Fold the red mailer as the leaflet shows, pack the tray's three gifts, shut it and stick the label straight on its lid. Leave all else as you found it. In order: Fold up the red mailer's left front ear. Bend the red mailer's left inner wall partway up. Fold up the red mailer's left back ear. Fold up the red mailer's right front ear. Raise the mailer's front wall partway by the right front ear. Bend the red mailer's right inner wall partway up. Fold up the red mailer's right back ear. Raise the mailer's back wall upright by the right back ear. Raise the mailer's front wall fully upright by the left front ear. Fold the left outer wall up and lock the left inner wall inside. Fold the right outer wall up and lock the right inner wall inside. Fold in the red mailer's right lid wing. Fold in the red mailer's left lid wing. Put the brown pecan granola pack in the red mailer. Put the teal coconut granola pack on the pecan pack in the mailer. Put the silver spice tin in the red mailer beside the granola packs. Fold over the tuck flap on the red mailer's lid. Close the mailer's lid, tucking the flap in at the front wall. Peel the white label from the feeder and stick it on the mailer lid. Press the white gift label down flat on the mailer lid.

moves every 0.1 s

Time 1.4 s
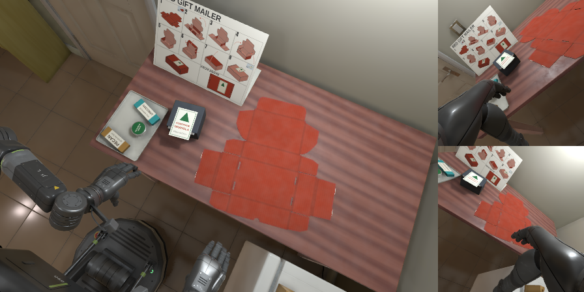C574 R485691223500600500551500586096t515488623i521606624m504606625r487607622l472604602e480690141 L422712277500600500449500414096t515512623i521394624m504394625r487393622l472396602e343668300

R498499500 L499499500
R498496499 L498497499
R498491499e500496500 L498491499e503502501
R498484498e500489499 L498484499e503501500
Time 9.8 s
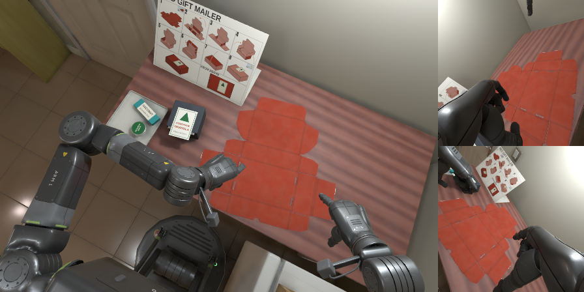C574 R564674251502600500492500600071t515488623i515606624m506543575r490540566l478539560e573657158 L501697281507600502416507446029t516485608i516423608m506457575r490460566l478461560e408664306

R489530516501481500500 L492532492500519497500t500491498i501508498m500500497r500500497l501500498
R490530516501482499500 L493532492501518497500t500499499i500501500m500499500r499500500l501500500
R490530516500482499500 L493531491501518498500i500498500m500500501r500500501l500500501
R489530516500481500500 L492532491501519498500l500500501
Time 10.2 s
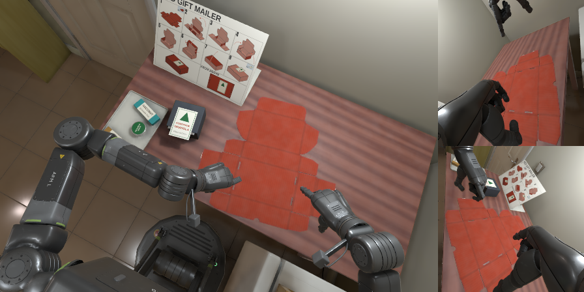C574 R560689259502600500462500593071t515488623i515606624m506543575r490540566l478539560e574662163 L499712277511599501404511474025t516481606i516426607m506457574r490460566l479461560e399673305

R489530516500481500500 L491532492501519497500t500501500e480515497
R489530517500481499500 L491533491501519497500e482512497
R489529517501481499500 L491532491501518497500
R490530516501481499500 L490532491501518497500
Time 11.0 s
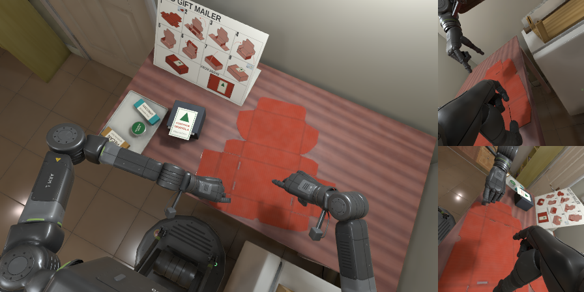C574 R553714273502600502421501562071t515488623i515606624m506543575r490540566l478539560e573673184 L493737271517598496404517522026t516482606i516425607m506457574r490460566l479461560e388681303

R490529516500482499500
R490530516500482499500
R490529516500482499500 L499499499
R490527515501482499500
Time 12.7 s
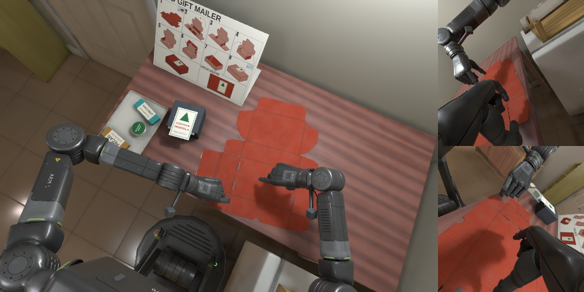C574 R547734283502600503404501527071t515488623i515606624m506543575r490540566l478539560e566683202 L492739271517598496404517523026t516482606i516425607m506457574r490460566l479461560e388681303

R499518501 L499519501501500502500
R499516502 L501516499501500503500
R499514501 L502511498
R499510500 L503505498
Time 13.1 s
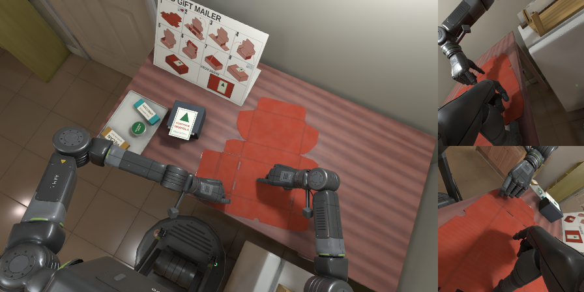C574 R547741284502600503404501527071t515488623i515606624m506543575r490540566l478539560e564686203 L493745271514599496404514523026t516482606i516425607m506457574r490460566l479461560e390685302

R499509499 L505502498
R499508499 L505500498
R499505499 L503497498499500495500
L500494499498500489500
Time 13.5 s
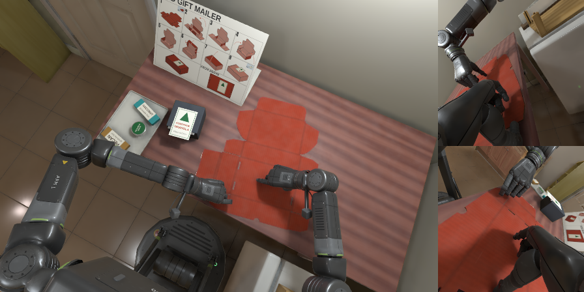C574 R547743284502600504404501527072t515487623i515606623m506543575r490540566l478539560e564687203 L494745271518598496405519523027t516483607i516425607m506457574r490460566l479461560e391686302

L499492499497501485500
L500489499496501484500t501498499
L501485499497500488500
L504481498
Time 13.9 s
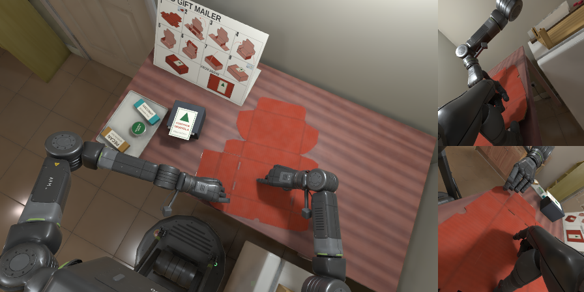C574 R547743284502600504404501527072t515487623i515606624m506543575r490540566l478539560e564687203 L495742271535593492409536522027t517483607i516425607m506457574r490460566l479461560e383689300

L508478496500500500500t500498499
L513476494500500503500t500498499
Rt500502500 L518479492501500507500e527486508
L522482491502500509500
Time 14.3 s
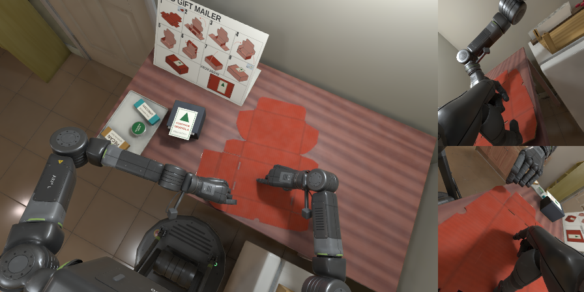C574 R547743284502600504404501527072t515487623i515606624m506543575r490540566l478539560e564687203 L501732268529595493407530523025t516481606i516425607m506457574r490460566l479461560e389685302

Rt500502501 L526485492503500509500
L528488491502500508500t500501501
L528495490502500506500
L529502490501500505500
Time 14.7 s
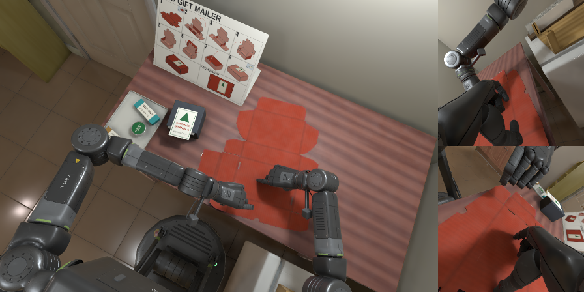C574 R547743284502600504404501527072t515488623i515606623m506543575r490540566l478539560e564687203 L511729265519598495405520524026t516481606i516425607m506457574r490460566l479461560e406680303

Ri501498501 L527510491501500505500
L523516492502500506500
L517521494502500508500
L512524495502500508500
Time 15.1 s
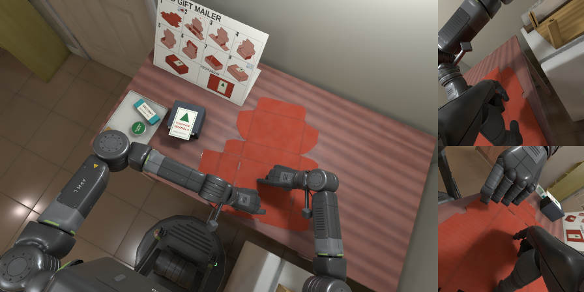C574 R547743284502600504404501527072t515488623i516606624m506543575r490540566l478539560e564687203 L521737262508600498403508524026t516482607i516425607m506457574r490460566l479461560e420681298

Rt501502500 L507523496502500508500
L504519497502500507500
Ri500498501 L501511499e510499496
L499501500
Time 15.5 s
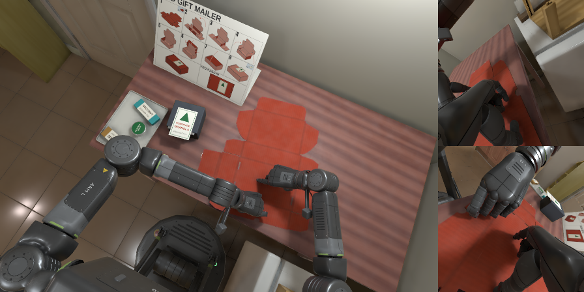C574 R547743284502600504404501527072t515488623i516606624m506543575r490540566l478539560e564687203 L523744261500600500403500524026t516482607i516425607m506457574r490460566l479461560e427683295

L498485500
L497471500
Rt501502500 L496458501
Rt501503500 L491455504
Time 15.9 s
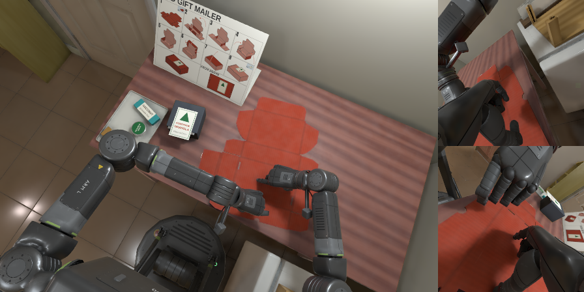C574 R547743284502600504404501527071t515488622i515606623m506543575r490540566l478539560e564687203 L522731261500600500403501524026t516482607i516425607m506457574r490460566l479461560e426677297

Rt501504501 L476467512500497498500
Ri500497501 L460483519500495497500e457491517
L451494524499494496500e445496516
L451499525499494496500
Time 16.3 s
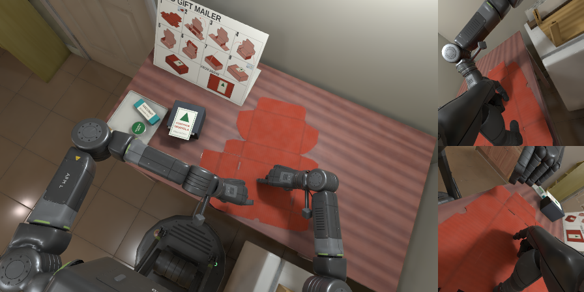C574 R547743284502600504404501527071t516489623i515606624m506543575r490540566l478539560e564687203 L506725270505600500402505517026t516482607i516425607m506457574r490460566l479461560e410672304

Rt500504501 L454504527499494496500
R499503499 L458507529500494496500
L464514533500494496500
Ri500497501 L468519537499494496500
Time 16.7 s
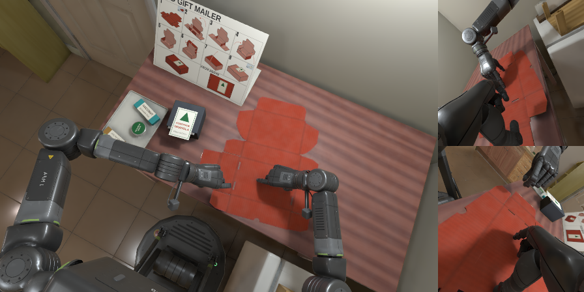C574 R547743284502600504404501527070t515489623i515606624m506543575r490540566l478539560e563687203 L490729283512599500401512508026t516482607i516425607m506457574r490460566l479461560e387675305

L473524539499494496500
L477525538500495496500
L481523534500496497500e480502495
L486517527500496498500
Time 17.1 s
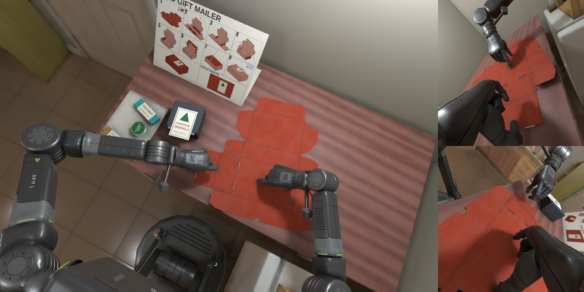C574 R547743284502600504404501527070t516489623i515606624m506543575r490540566l478539560e563687203 L481739298517599500401517501026t516482607i516425607m506457574r490460566l479461560e374678302

L492509515
hold
L499500500
hold
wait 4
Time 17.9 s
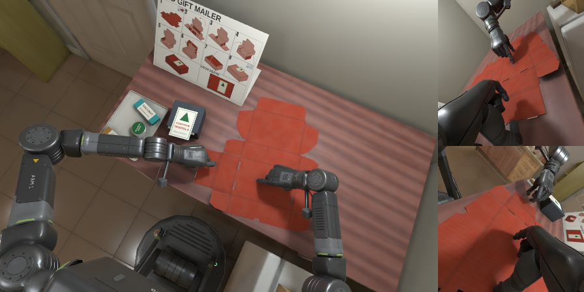C574 R547743284502600504404501527070t516489623i515606624m506543575r490540566l478539560e563687203 L480741301517599500401517500026t516482607i516425607m506457574r490460566l479461560e373678302

Ri500496501
Ri500495501
Rt499503500
Ri499494502
Ri499492502
Ri500491503
